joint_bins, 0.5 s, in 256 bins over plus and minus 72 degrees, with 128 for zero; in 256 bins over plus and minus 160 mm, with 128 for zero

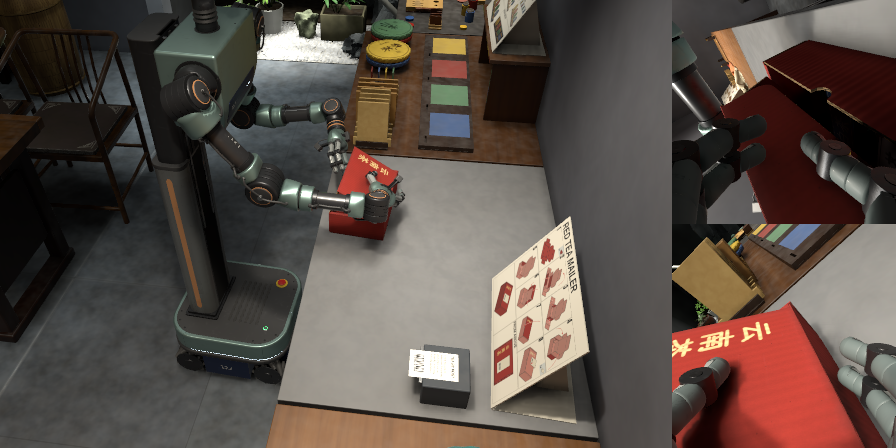R joints 27 -5 60 64 -87 35, 561 20 900, 1 93 -37, 80 -23 -55, 79, tips 0 -49 145, 12 48 147, -12 48 147. L joints -12 -1 113 64 -78 -101, 417 28 928, 29 -89 -36, 35 45 -82, 25, tips 0 21 145, 12 -21 147, -12 -21 147. Torso joints 750. Base. Camera 712 -1455 2054, -16 73 -67, 98 20 -1

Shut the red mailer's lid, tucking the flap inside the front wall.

127 128 127 127 128 116 165 128 127 129 128 128 128 128 128 128 120 129 135 129 129 122 59 128 129 128 128 128 128 128 128 128 128 128 128 128
